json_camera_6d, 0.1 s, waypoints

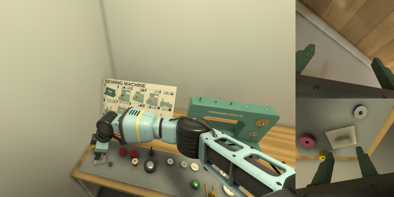R -234 252 604, -40 76 51, 15 61 -78, 43. L -335 940 460, -12 79 60, 26 61 -75, 110. Base. Head -15 38. Camera 1397, 0 -79 -61
{"right": {"position": [-0.234, 0.252, 0.604], "rotation": [0.903, 0.236, 0.359, 0.152, 0.606, -0.781], "gripper": 0.043}, "left": {"position": [-0.335, 0.940, 0.460], "rotation": [0.959, -0.065, 0.276, 0.257, 0.611, -0.748], "gripper": 0.110}, "base": [0.000, 0.000, 0.000], "head": [-0.267, 0.656]}

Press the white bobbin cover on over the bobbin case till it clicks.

{"right": {"position": [-0.234, 0.268, 0.619], "rotation": [0.903, 0.236, 0.359, 0.152, 0.606, -0.781], "gripper": 0.043}, "left": {"position": [-0.335, 0.938, 0.460], "rotation": [0.960, -0.063, 0.273, 0.253, 0.613, -0.749], "gripper": 0.110}, "base": [0.000, 0.000, 0.000], "head": [-0.267, 0.656]}
